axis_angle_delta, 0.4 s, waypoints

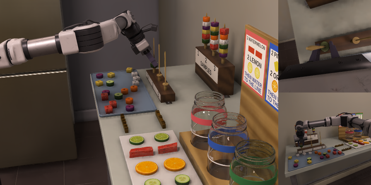R 801 399 80, 50 11 -86, 22 -97 0, 30. Base. Camera 839 -1265 643, -6 92 -39, 100 5 -4

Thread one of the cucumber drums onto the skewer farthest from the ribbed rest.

position: 0.0 0.0 -0.2; rotation: 0.14 0.99 0.00 0.6; gripper: 4.5
base: 0.0 0.0 0.0
